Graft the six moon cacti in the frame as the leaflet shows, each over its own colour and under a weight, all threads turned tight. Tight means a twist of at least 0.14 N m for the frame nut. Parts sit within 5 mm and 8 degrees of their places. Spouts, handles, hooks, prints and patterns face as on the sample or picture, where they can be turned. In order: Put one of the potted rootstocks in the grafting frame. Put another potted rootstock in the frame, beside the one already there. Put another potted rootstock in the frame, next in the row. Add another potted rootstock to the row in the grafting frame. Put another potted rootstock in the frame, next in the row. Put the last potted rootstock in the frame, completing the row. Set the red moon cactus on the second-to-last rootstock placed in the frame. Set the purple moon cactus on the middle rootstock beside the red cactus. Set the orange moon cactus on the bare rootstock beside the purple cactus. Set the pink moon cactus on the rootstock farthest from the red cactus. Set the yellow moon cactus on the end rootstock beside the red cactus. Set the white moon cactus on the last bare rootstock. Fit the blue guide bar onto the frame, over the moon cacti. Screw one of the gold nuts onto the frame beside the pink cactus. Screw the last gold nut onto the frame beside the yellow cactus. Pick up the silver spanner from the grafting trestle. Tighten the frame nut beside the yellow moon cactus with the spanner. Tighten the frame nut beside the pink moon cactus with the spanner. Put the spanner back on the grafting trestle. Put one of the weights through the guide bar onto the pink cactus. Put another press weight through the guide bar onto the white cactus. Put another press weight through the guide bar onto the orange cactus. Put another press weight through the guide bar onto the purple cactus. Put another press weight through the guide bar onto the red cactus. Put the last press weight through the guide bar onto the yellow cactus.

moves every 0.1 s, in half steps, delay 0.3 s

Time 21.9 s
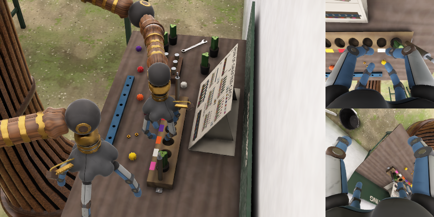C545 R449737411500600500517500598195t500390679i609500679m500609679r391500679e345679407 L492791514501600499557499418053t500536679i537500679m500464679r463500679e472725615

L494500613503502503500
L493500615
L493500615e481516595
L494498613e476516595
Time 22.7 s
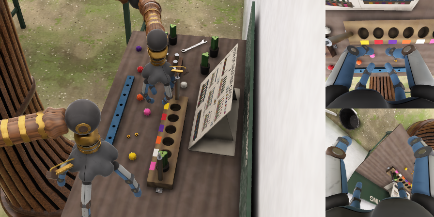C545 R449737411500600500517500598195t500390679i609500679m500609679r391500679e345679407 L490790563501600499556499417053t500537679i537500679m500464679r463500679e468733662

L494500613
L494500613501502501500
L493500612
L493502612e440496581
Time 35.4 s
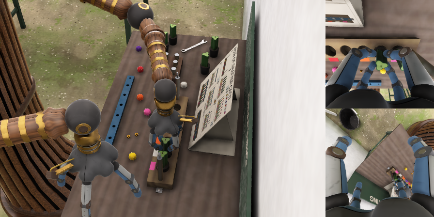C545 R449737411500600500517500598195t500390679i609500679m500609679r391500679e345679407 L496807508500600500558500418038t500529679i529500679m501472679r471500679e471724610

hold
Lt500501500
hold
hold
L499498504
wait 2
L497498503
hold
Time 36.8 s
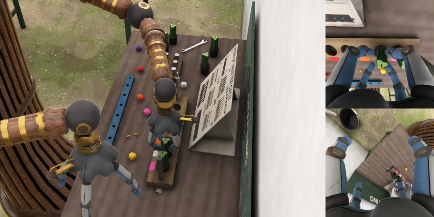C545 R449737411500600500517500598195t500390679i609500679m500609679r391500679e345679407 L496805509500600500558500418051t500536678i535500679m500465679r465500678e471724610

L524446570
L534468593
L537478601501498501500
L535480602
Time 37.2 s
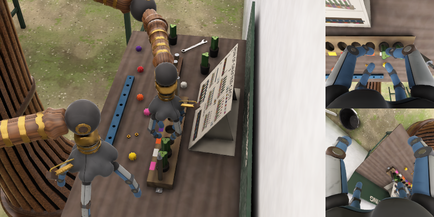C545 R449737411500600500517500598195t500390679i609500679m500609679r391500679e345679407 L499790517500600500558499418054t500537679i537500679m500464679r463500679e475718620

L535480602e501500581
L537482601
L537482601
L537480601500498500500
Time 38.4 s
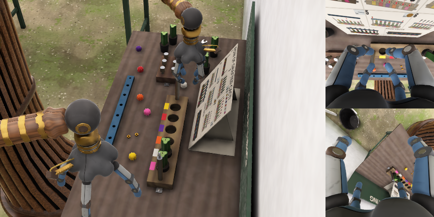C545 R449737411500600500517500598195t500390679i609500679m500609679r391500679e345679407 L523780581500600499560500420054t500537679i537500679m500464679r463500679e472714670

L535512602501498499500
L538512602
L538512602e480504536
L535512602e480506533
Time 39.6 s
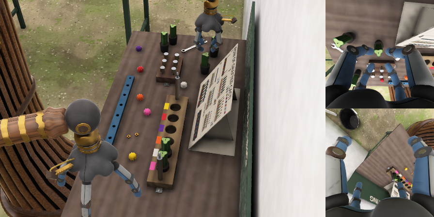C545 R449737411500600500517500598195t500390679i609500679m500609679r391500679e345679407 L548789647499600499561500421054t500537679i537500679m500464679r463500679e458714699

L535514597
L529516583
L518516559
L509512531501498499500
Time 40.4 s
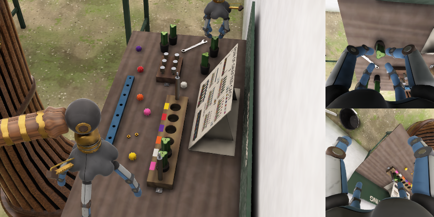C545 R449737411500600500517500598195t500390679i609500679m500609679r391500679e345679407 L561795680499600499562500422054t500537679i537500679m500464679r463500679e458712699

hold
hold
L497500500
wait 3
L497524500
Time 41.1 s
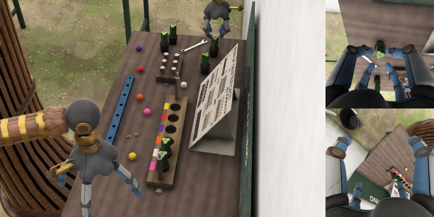C545 R449737411500600500517500598195t500390679i609500679m500609679r391500679e345679407 L561795680500600500562500422054t500537679i537500679m500464679r463500679e458712699

L497550500
L497560500
L497552500
L497532500
L499508501
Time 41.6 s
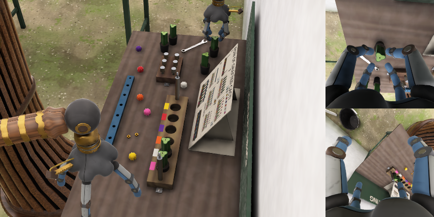C545 R449737411500600500517500598195t500390679i609500679m500609679r391500679e345679407 L561802680499600500562500422054t500537679i537500679m500464679r463500679e459716697

hold
Lt500498500i497500500m500503500r502500500
Lt500496500i495500500m500505500r504500500
Lt500496500
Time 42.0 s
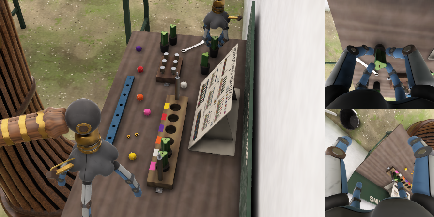C545 R449737411500600500517500598195t500390679i609500679m500609679r391500679e345679407 L561808680499600500562500422054t500537679i537500679m500464679r463500679e459718696

Lt500496500i495500500m500505500r504500500
Lt500496500i495500500m500505500r504500500
Lt500496500i495500500m500505500r504500500
Lt500496500i495500500m500505500r504500500
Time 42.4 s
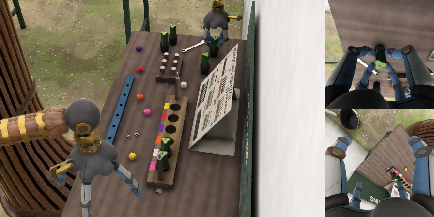C545 R449737411500600500517500598195t500390679i609500679m500609679r391500679e345679407 L561808680500600500562500422047t500534679i533500679m500467679r466500679e459718696

Lt500496500i495500500m500505500r504500500
Lt500496500i494500500m500505500r504500500
Lt500496500i494500499m500506499r505500500
Lt500496500i494500499m500506499r505500500
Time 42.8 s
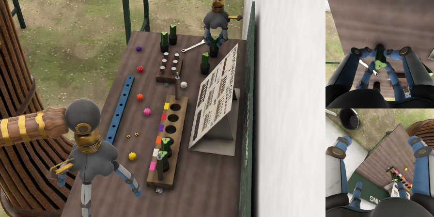C545 R449737411500600500517500598195t500390679i609500679m500609679r391500679e345679407 L561808680500600500562500422037t500529679i528500679m500473679r470500679e459718696

Lt500501500i499500499m500501499r502500500
Lt500498498i495500497m500505497r504500497
Lt500495497i491500496m500508496r507500496
Lt500496499i494500498m500505498r505499498
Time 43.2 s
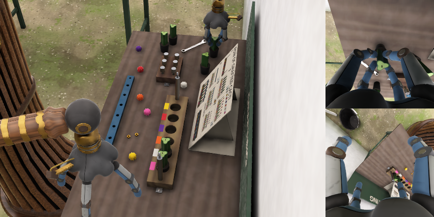C545 R449737411500600500517500598195t500390679i609500679m500609679r391500679e345679407 L561808680500600500562500422028t500525679i523500679m500477679r474500679e459718696

Lt500497499i495500498
hold
Lr505500498
hold
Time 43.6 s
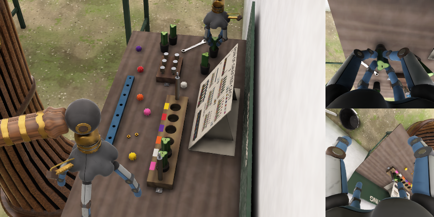C545 R449737411500600500517500598195t500390679i609500679m500609679r391500679e345679407 L561808680500600500562500422027t500525678i522500679m500478679r475501679e459718696

L497496500
L494480497
L493460490e499492504
L487438471
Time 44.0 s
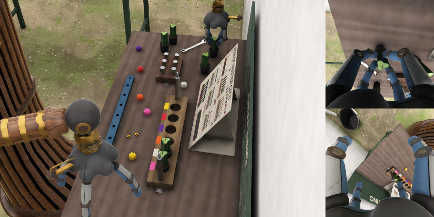C545 R449737411500600500517500598195t500390679i609500679m500609679r391500679e345679407 L561808680500600500562500422028t500525679i522500679m500478679r475500679e459718696

L479422452
L474416440t500496498i494501497m499505497r506500496
L469422431m499506497r507500496
L468426429499502501500t500495498i493502497
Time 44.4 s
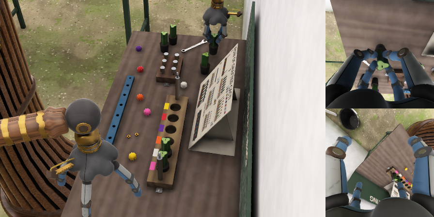C545 R449736411500600500517500598195t500390679i609500679m500609679r391500679e345679407 L558796674500600500562500422027t500525679i522500679m500478679r475500679e457714700

L468428426
L465436420
L462450415
L461472408499502501500e519500474
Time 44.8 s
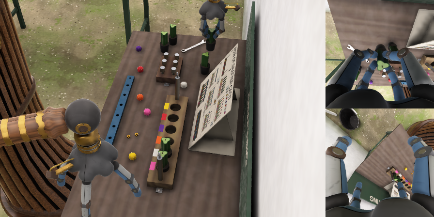C545 R449737411500600500517500598195t500390679i609500679m500609679r391500679e345679407 L553781660500600500562500421027t500524678i522500679m500478678r475501678e456710703

L459492403e518514470
L458506402
L459510403
L458512402499502501500
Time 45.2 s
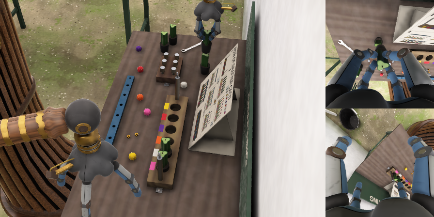C545 R449737411500600500517500598195t500390679i609500679m500609679r391500679e345679407 L544773638500600500561500421027t500524679i522500679m500478678r475501678e459707700

L456512404
L456510404
L458510405t500495497m498505498r508500497
L459510406500502500500e524520443
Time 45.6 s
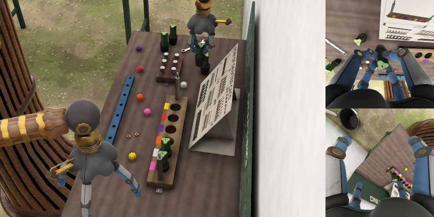C545 R449737411500600500517500598195t500390679i609500679m500609679r391500679e345679407 L535776616500600500560500420027t500524679i522500679m500478678r475501678e463709692

L459510403e525520436
L459512403
L458512405497502500500
L458514405
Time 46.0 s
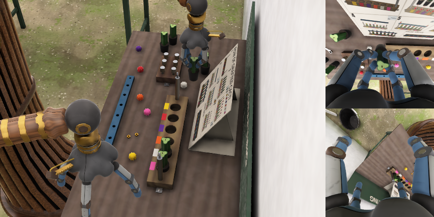C545 R449737411500600500517500598195t500390679i609500679m500609679r391500679e345679407 L527778597500600501560501420027t500524678i521500679m500478679r475501679e467712684

L459516406
L459518406
L459518406500502500500
L458520405e511518419
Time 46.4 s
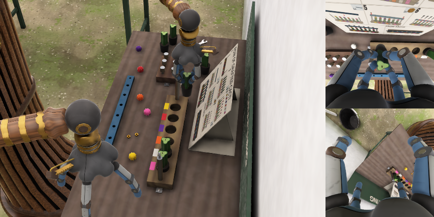C545 R449737411500600500517500598195t500390679i609500679m500609679r391500679e345679407 L519782575500600500559500419027t500524678i521500679m500478679r475501679e472714671

L458520405
L458520408
L459518409497502500500
L459522409
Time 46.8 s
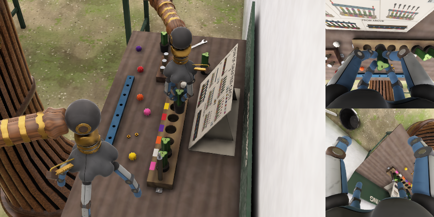C545 R449737411500600500517500598195t500390679i609500679m500609679r391500679e345679407 L510786553499600501559501419027t500524678i521500679m500478679r475501679e475716654

L462524415
L470522436
L481518459
L491508483
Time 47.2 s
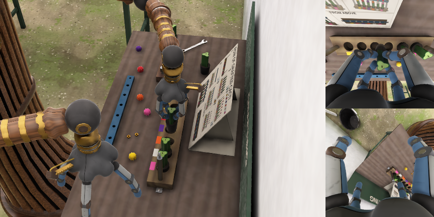C545 R449737411500600500517500598195t500390679i609500679m500609679r391500679e345679407 L502792533499600500558501418027t500524678i521500679m500478679r475501679e476719636

L496500499
hold
hold
Li494503497m498504498r509500496
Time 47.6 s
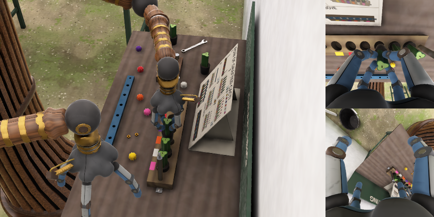C545 R449737411500600500517500598195t500390679i609500679m500609679r391500679e345679407 L498795524499600500558501418027t500524678i521500679m500478679r475501679e475720627

hold
L500506506
L503524511
L503536511e491526497
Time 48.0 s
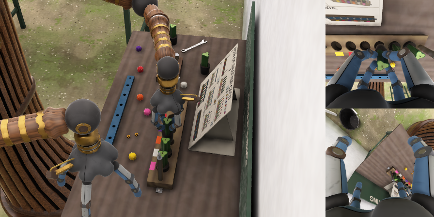C545 R449737411500600500517500598195t500390679i609500679m500609679r391500679e345679407 L498795524499600500558500418027t500524678i522500679m500478679r475501679e475720627

L502540507
L499536504
L497528503
L499516501
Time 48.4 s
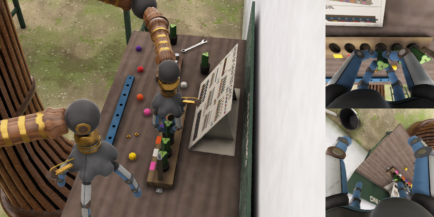C545 R449737411500600500517500598195t500390679i609500679m500609679r391500679e345679407 L499801526499600500558500418027t500524678i522500679m500478679r475501679e474723628

hold
L497498503
hold
hold
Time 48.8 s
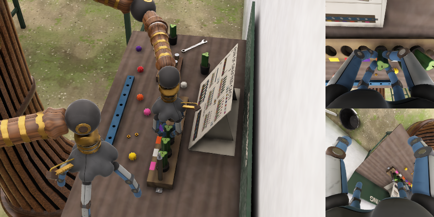C545 R449737411500600500517500598195t500390679i609500679m500609679r391500679e345679407 L499807526499600500558500418027t500524678i522500679m500478679r475501679e473727627

hold
Lt500496499i495502498m499503499r506500497
Lt500499499i498501499m500501499r502500499
Lt500501500i501500500m500499500r499500500
Lt500501500i501500500m500499500r499500500
Lt500502500i502500500m500498500r498500500
Lt500502500i503500500m500497500r498500500
Lt500506500i507500500m500492500r494500500
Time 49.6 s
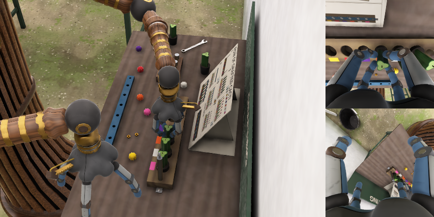C545 R449737411500600500517500598195t500390679i609500679m500609679r391500679e345679407 L499807526499600499558500418029t500526678i523500679m500477679r474500679e473727627

Lt500506500i510500500m500491500r494500500
hold
Lt500502500
Lm500498500
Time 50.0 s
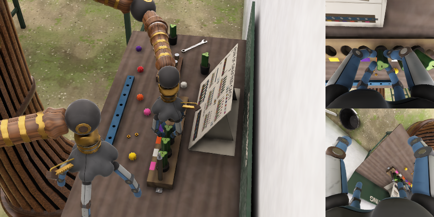C545 R449737411500600500517500598195t500390679i609500679m500609679r391500679e345679407 L499807526499600500558500418038t500530678i527500679m500472679r470501679e473727627

Lt500501500
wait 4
L499498504
hold
hold
hold
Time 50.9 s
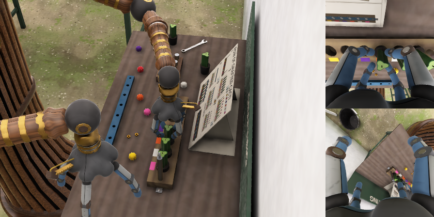C545 R449737411500600500517500598195t500390679i609500679m500609679r391500679e345679407 L499807526499600500558500418048t500534678i534500679m500466679r467501679e473727627

L499480501t500503500i503500499m500497500r497499500
L499458504
L502434510i503500500r497500500
L506420522500498500500
L517428549500494500500
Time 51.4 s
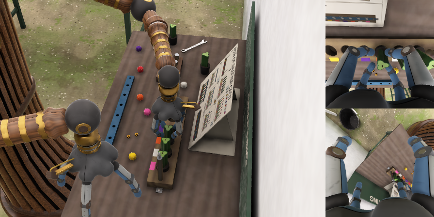C545 R449737411500600500517500598195t500390679i609500679m500609679r391500679e345679407 L499805526499600500558500418049t500534678i534500679m500466679r466500679e473726628

L527450576500488500500
L535464591500486503500e500496569
L536470598500486503500
L535472597501486501500
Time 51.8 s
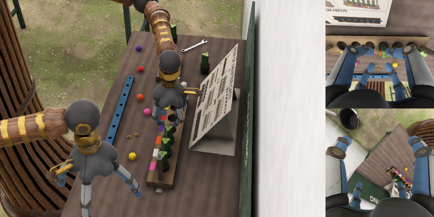C545 R449737411500600500517500598195t500390679i609500679m500609679r391500679e345679407 L501790531500600499559500420054t500537678i537500679m500464679r463500679e476719634

L536472595503486500500
L536470595500486500500
L535472597500486500500
L535474597501486501500
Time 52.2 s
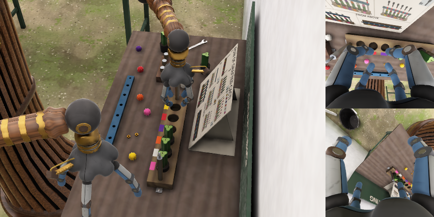C545 R449737411500600500517500598195t500390679i609500679m500609679r391500679e345679407 L509784552499600499568500427054t500537678i537500679m500464679r463500679e476717652

L536478598501486501500e486494556
L536490598501486499500e483502553
L536506598501486499500
L536518598500486500500
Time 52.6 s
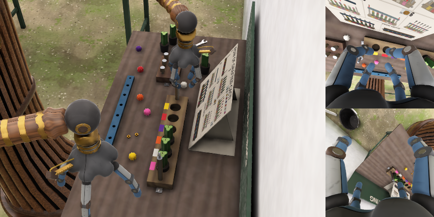C545 R449737411500600500517500598195t500390679i609500679m500609679r391500679e345679407 L517778572499600499575500434054t500537678i537500679m500464679r463500679e473714668

L535524597501484501500
L535526597503486500500
L536524595501486499500
L536524595499486499500
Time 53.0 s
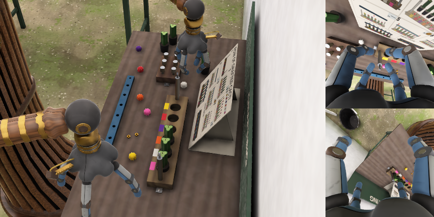C545 R449737411500600500517500598195t500390679i609500679m500609679r391500679e345679407 L526778594499600499582500443054t500537678i537500679m500464679r463500679e468715681

L535524597500486500500e478512532
L534526598501486499500e481514526
L535526597501486499500e482512522
L535526594501486499500
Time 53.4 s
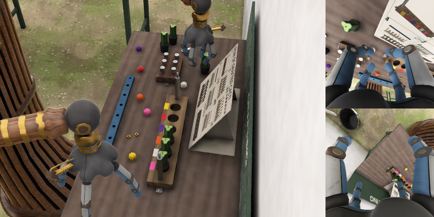C545 R449737411500600500517500598195t500390679i609500679m500609679r391500679e345679407 L534784615499600499588500452054t500537678i537500679m500464679r463500679e462716691

L533528587501486499500
L523526566501490499500
L514520543501494499500
L505510521
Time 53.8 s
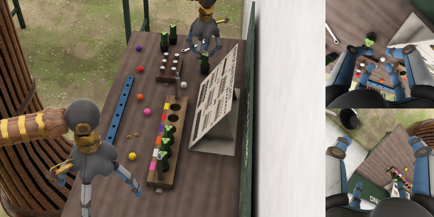C545 R449737411500600500517500598195t500390679i609500679m500609679r391500679e345679407 L542790636499600500593501462054t500537678i537500679m500464679r463500679e458719697

hold
hold
L499498501
hold
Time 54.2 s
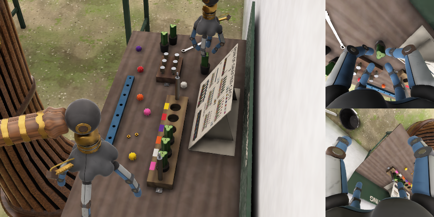C545 R449737411500600500517500598195t500390679i609500679m500609679r391500679e345679407 L546795646499600500594501467054t500537678i537500679m500464679r463500679e456720699

L499514501
L497538500499498499500
L497554500
L499556501
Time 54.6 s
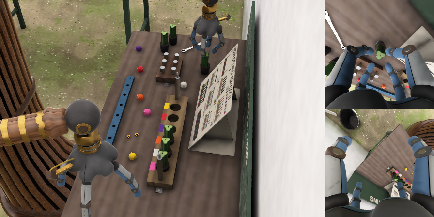C545 R449737411500600500517500598195t500390679i609500679m500609679r391500679e345679407 L546795646500600500594500467054t500537678i537500679m500464679r463500679e456720699

L497544500500500500500
L497520503
hold
hold
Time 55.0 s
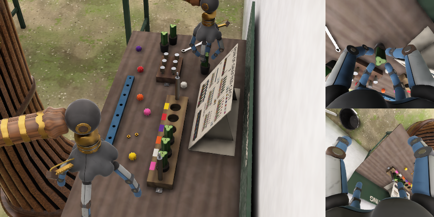C545 R449737411500600500517500598195t500390679i609500679m500609679r391500679e345679407 L546805645500600500595500468054t500537678i537500679m500464679r463500679e456724697

Lt500496500i495500500m500504500r505500500
hold
Lt500496500i495500500m500505500r505500500
Lt500496500i495500500m500505500r505500500
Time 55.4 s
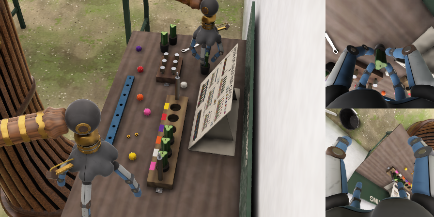C545 R449737411500600500517500598195t500390679i609500679m500609679r391500679e345679407 L546808646500600500595500468054t500537678i537500679m500464679r463500679e455726697

Lt500496500i495500500m500505500r505500500
Lt500496500i495500500m500505500r505500500
Lt500496500i495500500m500505500r505500500
Lt500496500i495500500m500505500r505500500
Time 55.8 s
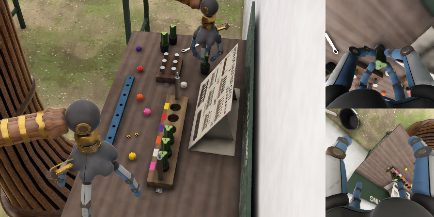C545 R449737411500600500517500598195t500390679i609500679m500609679r391500679e345679407 L546808646500600500595500468042t500531678i531500679m500469679r469500679e455726697

Lt500496501i494500500m500505500r505500500
Lt500496501i494500500m500505500r506500500
Lt500495500i499500499m500500499r501500499
Lt500498498i494500497m500505497r505500497
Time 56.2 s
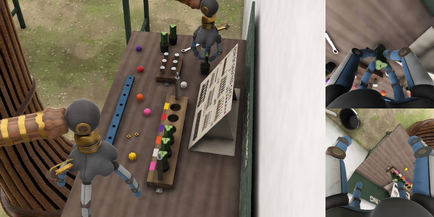C545 R449737411500600500517500598195t500390679i609500679m500609679r391500679e345679407 L546808646500600500595500468033t500526678i526500679m500474679r475500679e455726697

Lt500495497i490500495m500510495r510500495
Lt500496497
Lm500508497r509500496
hold
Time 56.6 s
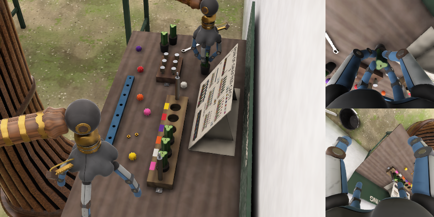C545 R449737411500600500517500598195t500390679i609500679m500609679r391500679e345679407 L546808646500600500595500468029t500523680i524500680m500475679r476500679e455726697

hold
L496480496
L493458485500502500500
L481442459500508500500
L469436434500512500500
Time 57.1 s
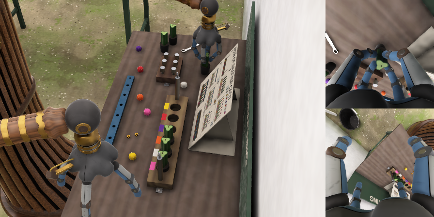C545 R449737411500600500517500598195t500390679i609500679m500609679r391500679e345679407 L546808646500600500595500468028t500524679i524500679m500477679r477500679e455726697

L461438419500514500500e518486481
L460442412500516500500
L458444411499516501500
L460444412499516501500
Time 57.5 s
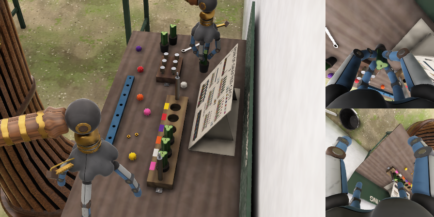C545 R449737411500600500517500598195t500390679i609500679m500609679r391500679e345679407 L542797637500600500593500463028t500524679i524500679m500476679r477500679e457721697

L460446412500516503500
L460446412500516503500
L460446412499516501500
L458446411499516501500e528484450
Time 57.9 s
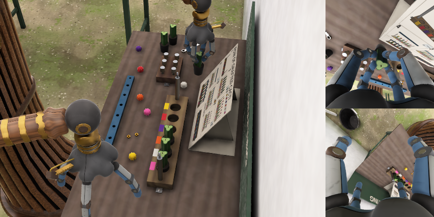C545 R449737411500600500517500598195t500390679i609500679m500609679r391500679e345679407 L534785617501600500588499452028t500524679i524500679m500476679r477500679e461717693

L458452411500516500500
L458466408499516501500
L458496408499516501500
L458526408500516500500
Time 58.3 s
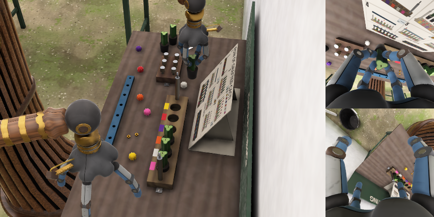C545 R449737411500600500517500598195t500390679i609500679m500609679r391500679e345679407 L525773597500600500581500442028t500524679i524500679m500476679r477500679e467712684

L458544411500516500500
L458550413497516500500e511532430
L458554413497516500500e508536428
L460554415499516499500e507530426
